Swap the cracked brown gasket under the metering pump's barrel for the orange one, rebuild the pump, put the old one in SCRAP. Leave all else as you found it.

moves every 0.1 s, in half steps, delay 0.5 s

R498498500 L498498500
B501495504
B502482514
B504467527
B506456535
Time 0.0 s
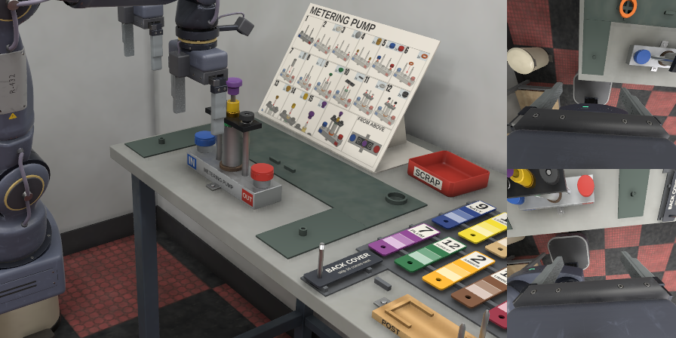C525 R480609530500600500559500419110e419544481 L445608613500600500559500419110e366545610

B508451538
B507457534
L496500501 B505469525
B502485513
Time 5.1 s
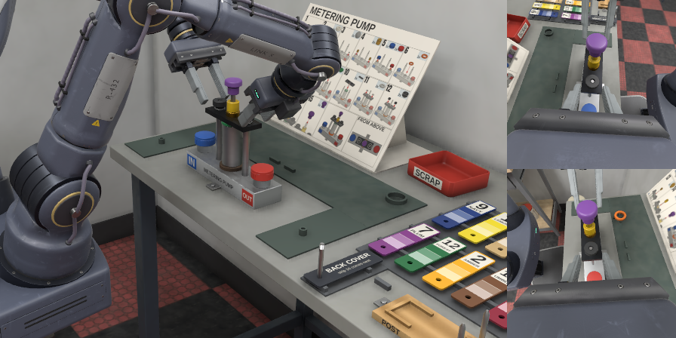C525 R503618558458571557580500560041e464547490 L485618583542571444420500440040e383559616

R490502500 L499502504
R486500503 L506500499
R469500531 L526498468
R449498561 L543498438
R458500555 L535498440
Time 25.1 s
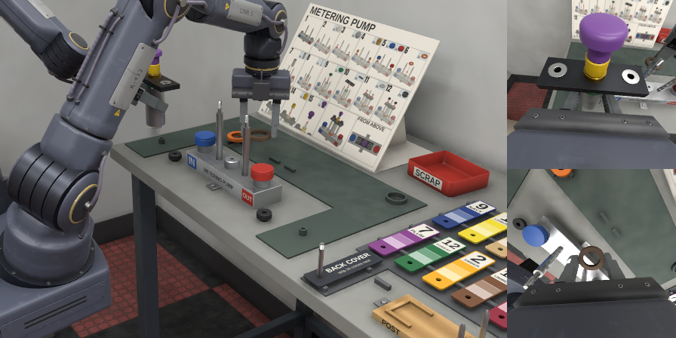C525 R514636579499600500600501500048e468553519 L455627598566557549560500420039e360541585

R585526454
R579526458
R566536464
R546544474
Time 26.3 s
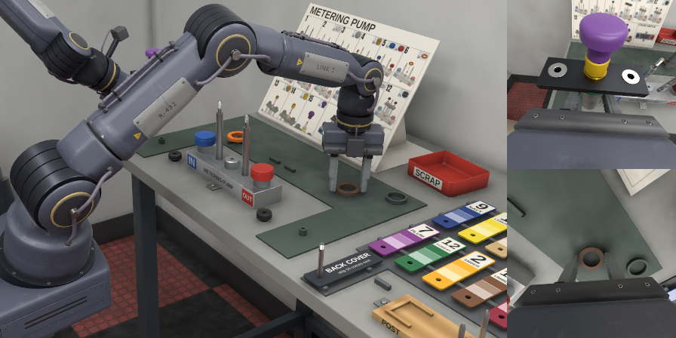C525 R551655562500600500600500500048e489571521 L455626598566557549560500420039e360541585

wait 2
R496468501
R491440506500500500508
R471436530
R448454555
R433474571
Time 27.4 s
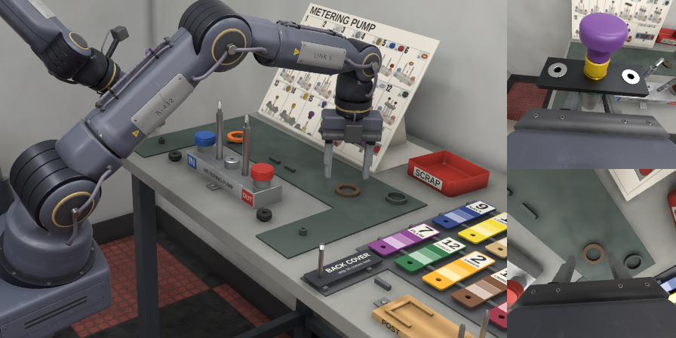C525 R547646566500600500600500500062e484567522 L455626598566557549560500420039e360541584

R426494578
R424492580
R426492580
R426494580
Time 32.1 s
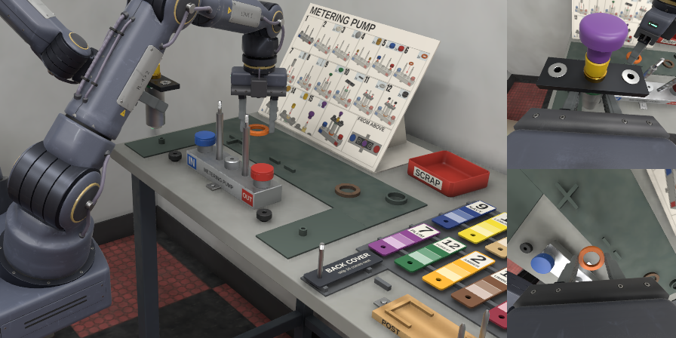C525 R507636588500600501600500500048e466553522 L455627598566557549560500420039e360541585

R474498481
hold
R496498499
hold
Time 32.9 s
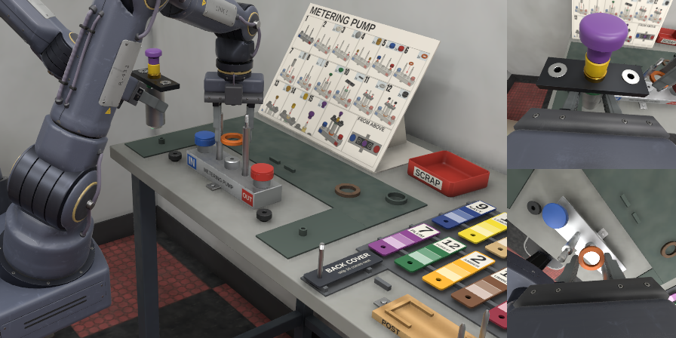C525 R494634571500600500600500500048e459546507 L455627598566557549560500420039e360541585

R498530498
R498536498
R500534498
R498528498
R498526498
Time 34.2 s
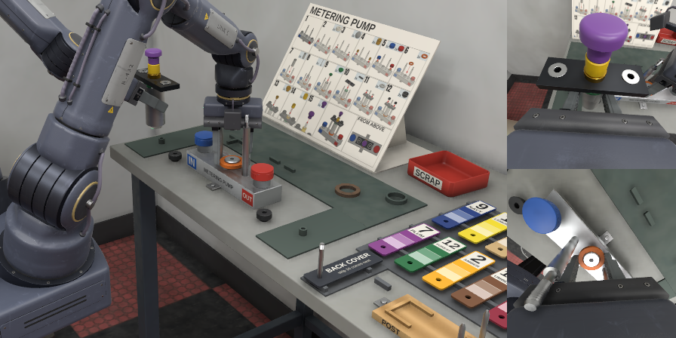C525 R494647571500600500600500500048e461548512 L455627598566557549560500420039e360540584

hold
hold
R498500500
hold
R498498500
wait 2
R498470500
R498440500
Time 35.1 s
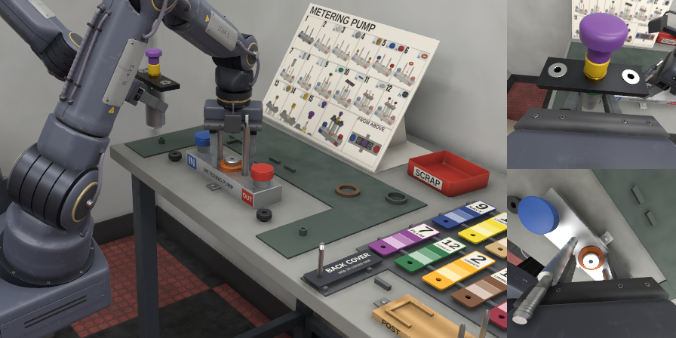C525 R494648571500600500600500500059e461548513 L455626598566557549560500420039e360540584

R498430500
R501440496 L501496494
R516464476 L515496474
R531484453 L533496451
R547496431 L546496434
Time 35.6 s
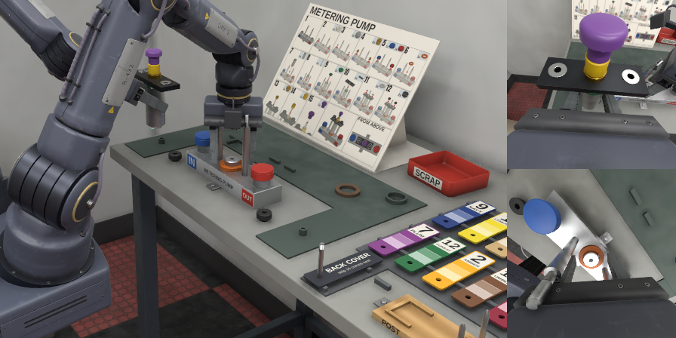C525 R494642571500600501600500500059e460547510 L455627598566557549560500420039e360540585

R559496419 L553494426
R560494414 L552494424
R558496415500500500487 L552496424
R542504426508502498500 L551496427
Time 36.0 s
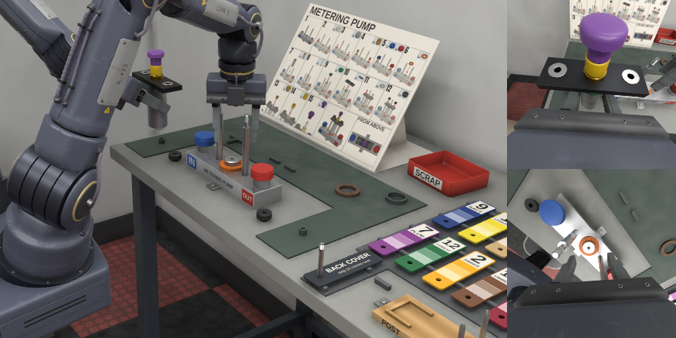C525 R497633567500600501600500500059e459545505 L458626593566557549560500420039e365540583

R528512435516504497500 L555494428
R509514455524504497500 L558494443e551518461
R499514474530504498500 L563496467e549520470
R494516481534506497500 L561496500
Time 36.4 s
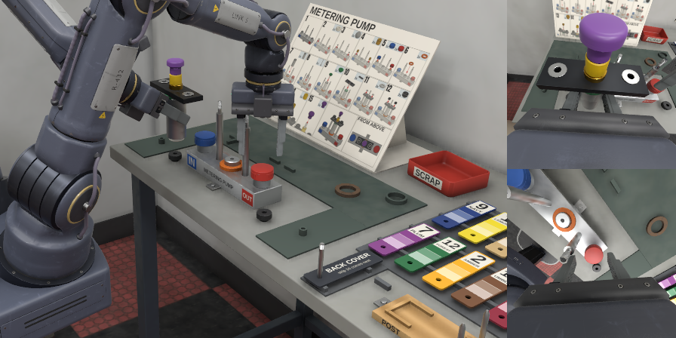C525 R512633547499600502600501500059e460545496 L472626575565557549560500420039e378542575

R490518482536506497500 L556494527
R486518482536506497500 L548494537
R484516483534506497500 L537494533
R486516482534506497500 L520494520
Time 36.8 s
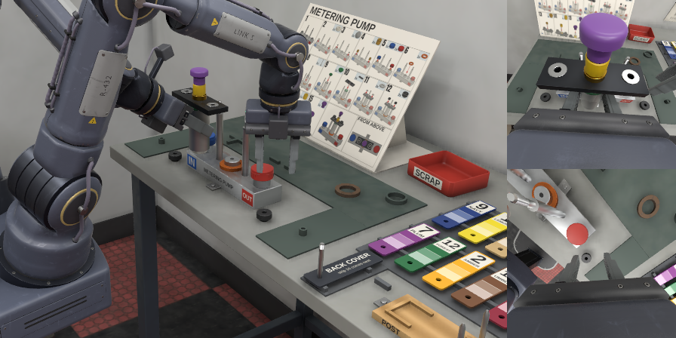C525 R514637538501598521600499496046e457545486 L485627565565557549560500420039e390546567

R486518480536506497500 L506496509
R486518480534506497500 L498506500
R486516482532506498500 L496516501
R489512486526504497500 L496524501
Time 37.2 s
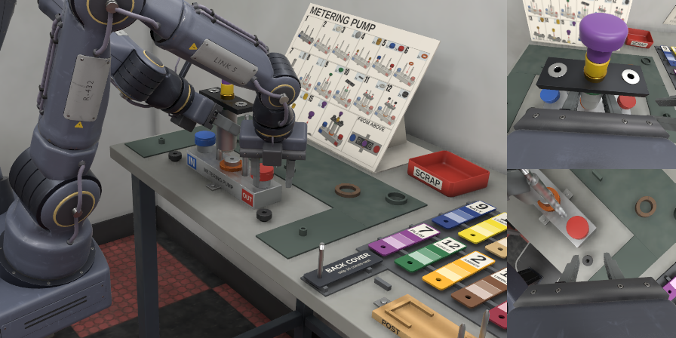C525 R512640535504591542600499492046e452544479 L495627571565558549560500420039e397549569

R492506489520504496500 L496522501
R495502495512502498500 L496512499
L496500499
R498498500
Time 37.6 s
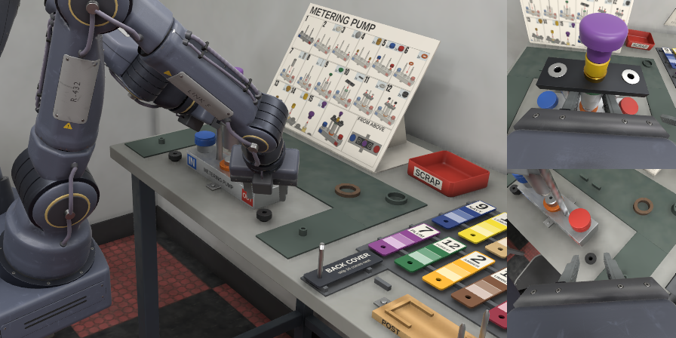C525 R510645531508577563599500487046e452544477 L496629572566557549560500420039e399550569

hold
hold
hold
L496494501
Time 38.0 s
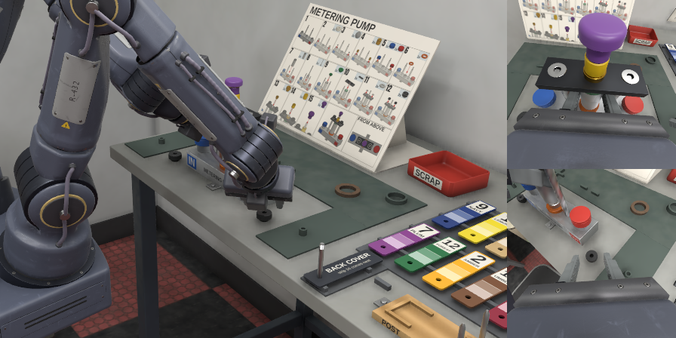C525 R509646529510571570599500486046e453545478 L496632572566557549560500420039e400551568

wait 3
L496504501
L496512499
L496516499
L498516500500500500510
L498510500500500500508
L498502500
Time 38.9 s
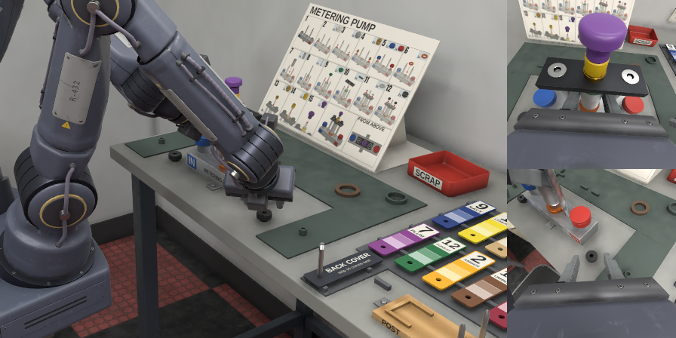C525 R509646529510571570599500486046e453545478 L496632572566557549560500420039e400551569

hold
hold
hold
hold
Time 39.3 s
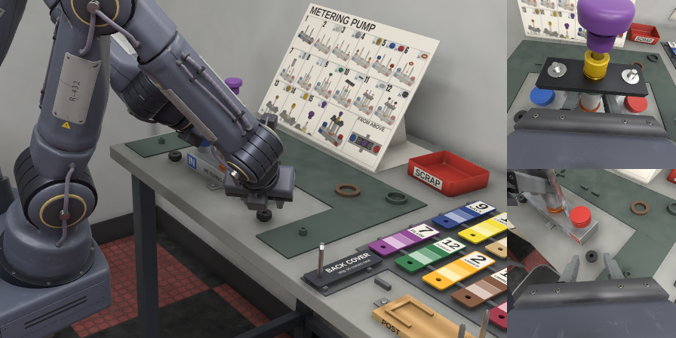C525 R509646529510571570599500486046e453545478 L496636572566557549560500420039e402552568

hold
hold
hold
L496500499
hold
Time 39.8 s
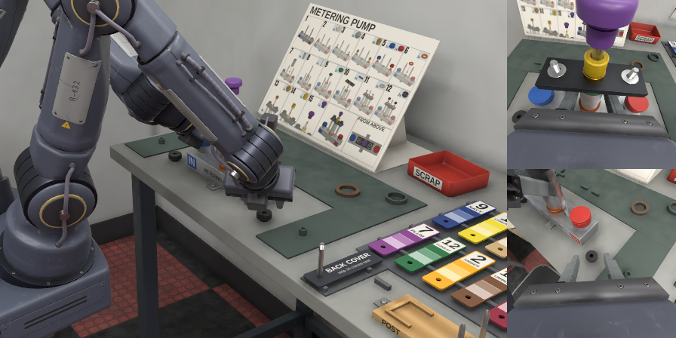C525 R509646529510571570599500486046e453545478 L496636572566557549560500420047e402552568

L496500501
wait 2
L474494483
L450490465
L429486459
L420486467500502500500
L435492491499514504500
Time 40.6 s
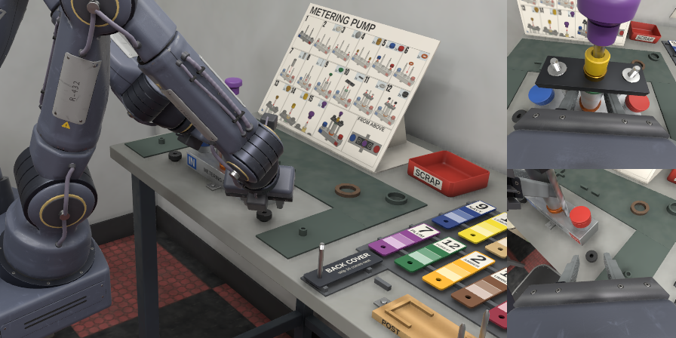C525 R509646529510571570599500486046e453545478 L496637572566557549560500420047e402552568

L454500515499528506500
L467506537498534509500
L467506547498534509500
L466506552497534507500
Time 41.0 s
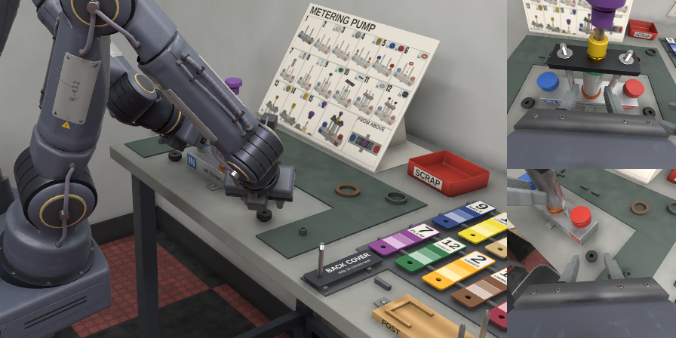C525 R509646529510571570599500486046e453545478 L485635566566557549560500420047e394548566

L465508550497536507500
L465508550498536509500
L465506550498534509500
L468508543498534509500
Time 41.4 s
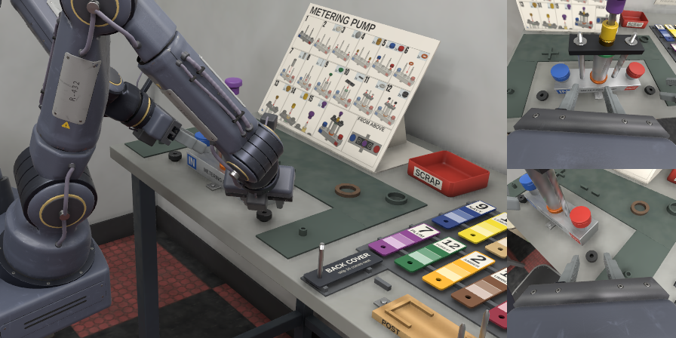C525 R509646530510571570599500486046e453545478 L475635570572561534542501409047e383543577

L471510540499534506500
L472518542499528506500
L469528551499522504500
L473532546499518504500
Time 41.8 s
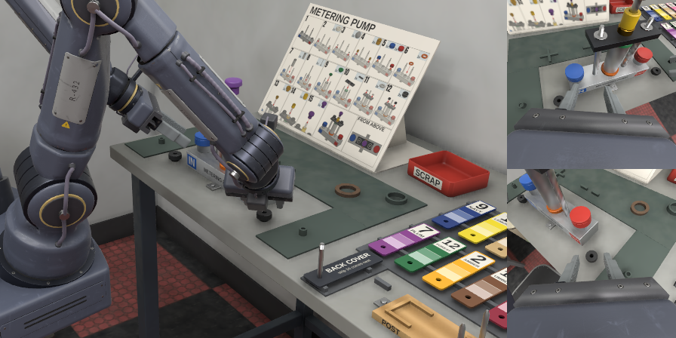C525 R509646529510571570599500486046e453545478 L467637582574566512514501401047e370542588

L480532541499514504500
L489520525498510502500
L494508511
hold
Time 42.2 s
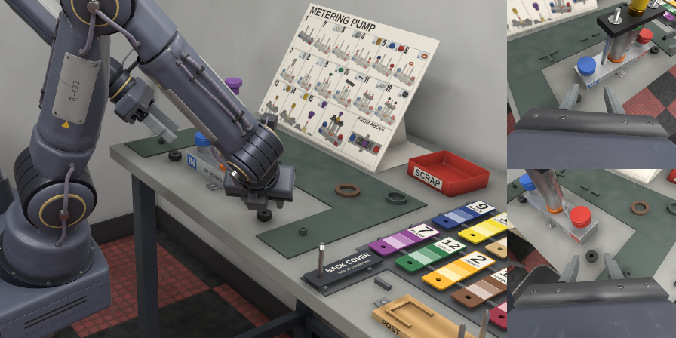C525 R509646529510571570599500486046e453545478 L462641591572569495493501400047e364546600

hold
hold
hold
R500518510 L508518498
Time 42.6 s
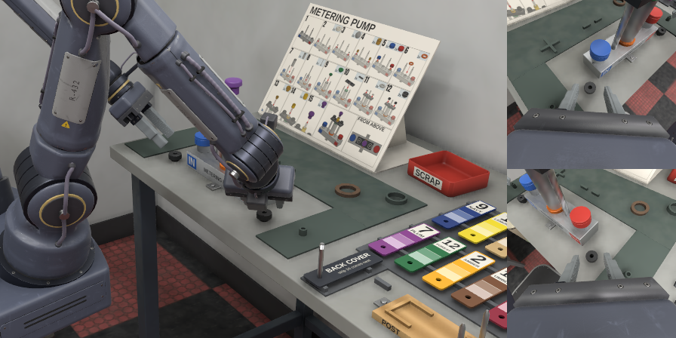C525 R509646530510571570599500486046e453545478 L459646597570571489485500401047e362550609

R500536520 L520536496
R503538526 L526538497
R502526520500500500474 L520526498502498500473
R498516511 L510516498
R496508503 L502508498
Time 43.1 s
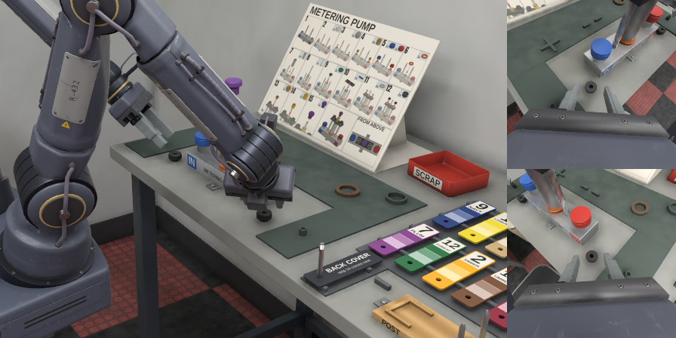C525 R509647530510571570599500486046e455545479 L459647596570571489485500401047e363551610

hold
hold
hold
R498500500500500500493
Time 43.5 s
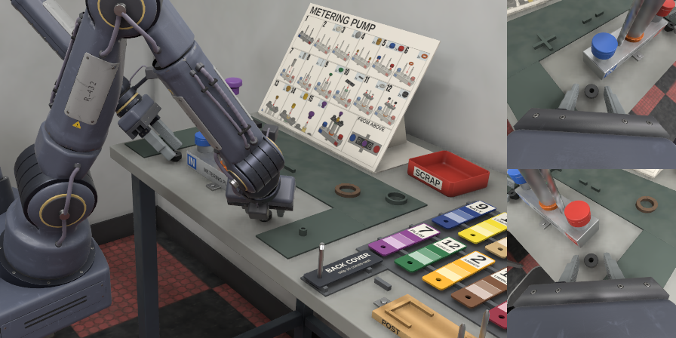C525 R510654535510571570599500486038e462547482 L464654596570571490486500401047e370556616

R498500500500500500504
L498498500500500500493
L498498500500500500504
hold
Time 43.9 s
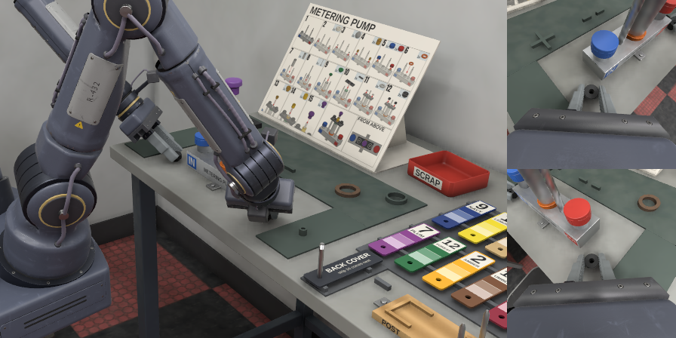C525 R510654535510571570599500486026e462547482 L464654596570571490486500401026e371556617

hold
R498470500 L500470498
R498438502500498500500 L502438498500504500500
R497418505500486500500 L503418495500514500500
R496416509500474500500 L507414495500526498500
R496410513500466500500 L509408494500534500500
R495406513500464500500 L509406494500536500500
R493404514502462500500 L509406492500536500500
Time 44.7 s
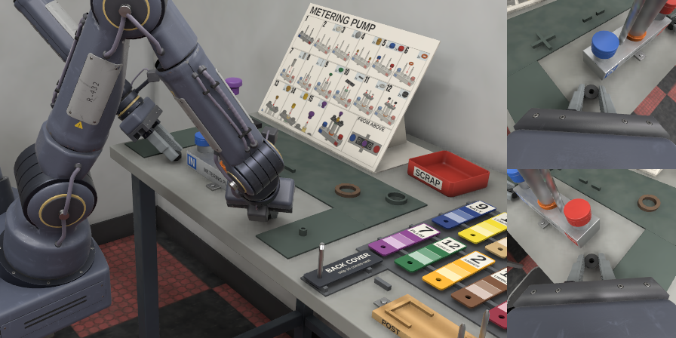C525 R510650535510571570599500486026e457545480 L464650596570571490486500401026e368551610

R491410518502462500500 L510410490500536500500
R489424529500464500500 L521424484500538500500
R487442539500464502500 L532442477500538500500
R483464556500462502500 L545464469498538500500
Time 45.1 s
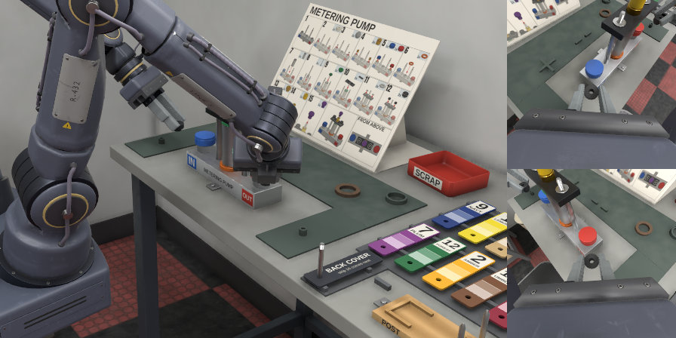C525 R509629537494571570600500509026e450544477 L466629595566571474463500407026e362546600

R479482567502462500500 L553480461498536498500
R474492575502464500500 L557492458500534498500
R473496569502470500500 L553498459500530498500
R471502557500482500500 L543502459500518500500
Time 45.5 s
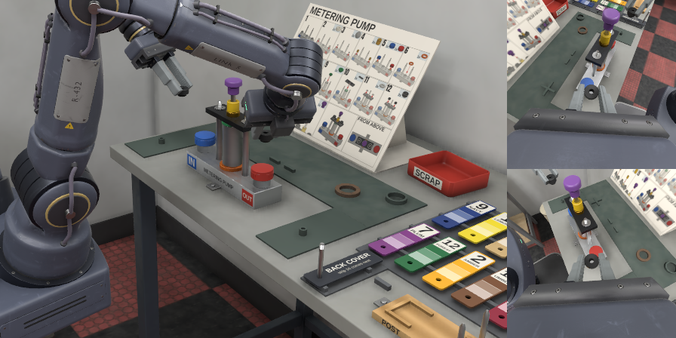C525 R508614542478571567595500532026e453544479 L470614592558571460443501418026e365546601

R470506545 L533506461
R480502522 L515502474
R491500508 L504500491
hold
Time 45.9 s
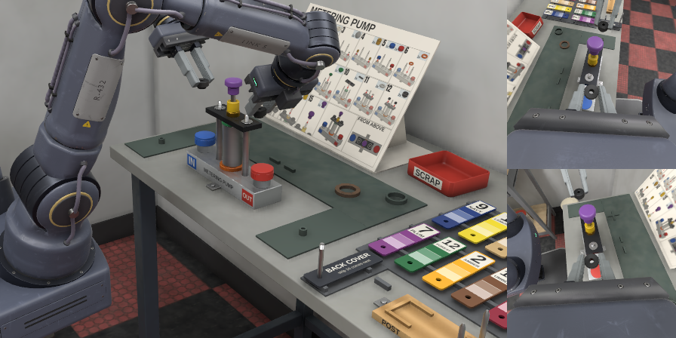C525 R504611556460571558583500556026e461546487 L481610585545571446423500436026e381552605

hold
hold
hold
R496506501 L496506499
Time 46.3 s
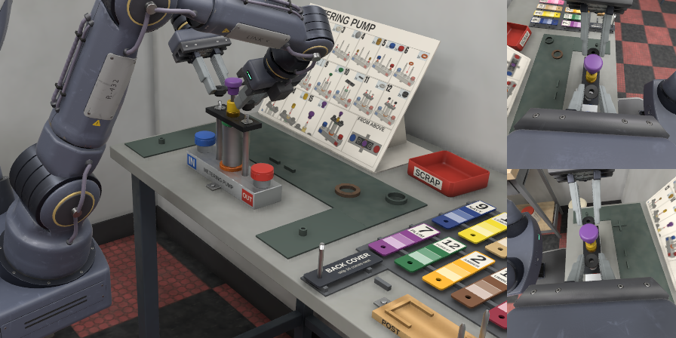C525 R499611564457571556580500560026e462546489 L488611578542571444420500440026e386553604

R496512501 L496514499
R498516498502500500500e500500510 L498516500
R498514498 L498514500
R496508499 L498508498
L498504498500502500500
